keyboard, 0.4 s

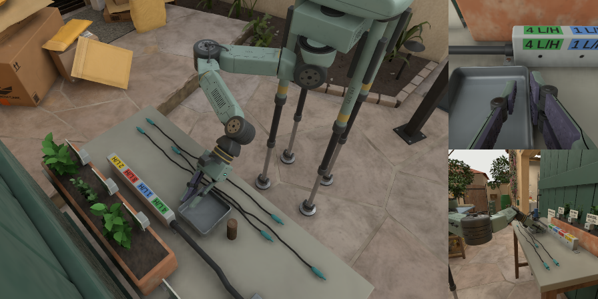R -101 824 473, -58 57 -58, -70 0 71, 18. Base. Camera 1709, 0 78 62, 100 0 0

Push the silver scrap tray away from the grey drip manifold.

> d10 s10 x1
